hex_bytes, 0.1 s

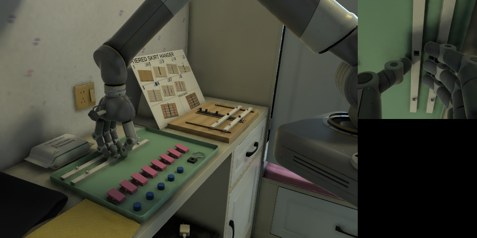R -176 386 769, 0 100 0, -86 0 51, 18, tips 0 -22 175, 30 19 178, 0 20 178, -30 20 178. Base. Camera 418, 1 34 94, 100 -2 0

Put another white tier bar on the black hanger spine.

80080680B800800800E18800800800800800800800800800800800800800800800
